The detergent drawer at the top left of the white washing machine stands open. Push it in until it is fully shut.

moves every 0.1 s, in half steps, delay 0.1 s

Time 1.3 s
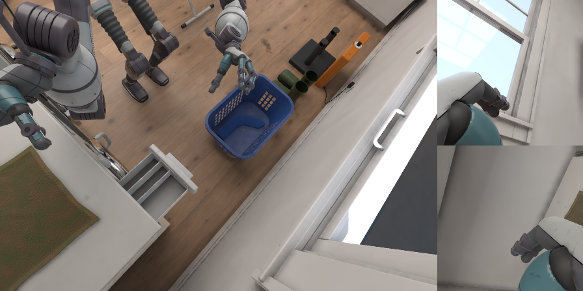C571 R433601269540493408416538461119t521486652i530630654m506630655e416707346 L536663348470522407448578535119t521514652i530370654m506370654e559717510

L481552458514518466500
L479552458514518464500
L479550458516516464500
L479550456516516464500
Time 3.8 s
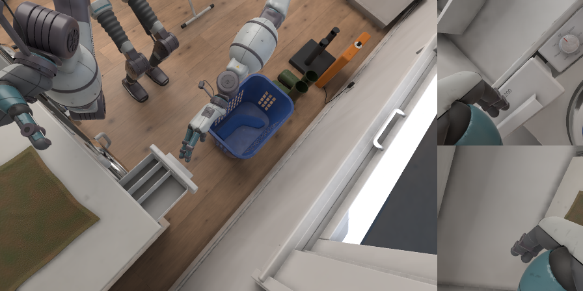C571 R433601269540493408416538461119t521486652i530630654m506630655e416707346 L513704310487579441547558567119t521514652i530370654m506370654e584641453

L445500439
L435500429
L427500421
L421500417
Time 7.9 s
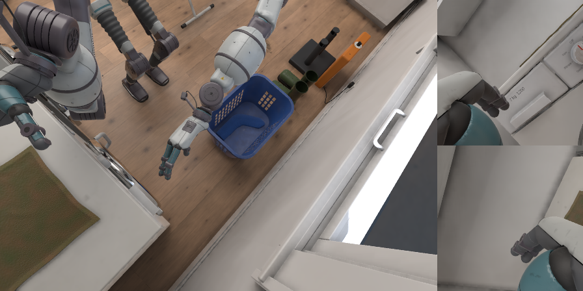C571 R433601269540493408416538461119t521486652i530630654m506630655e416707346 L499698295487579441547557567119t521514652i530370653m506370654e574637438

hold
hold
hold
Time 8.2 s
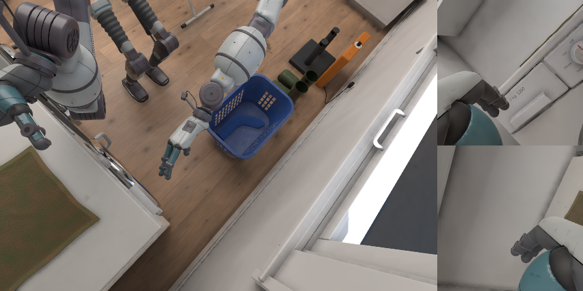C571 R433601269540493408416538461119t521486652i530630654m506630655e416707346 L499698295487579441547557567119t521514652i530370653m506370654e574637438

hold
hold
hold
hold
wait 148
done
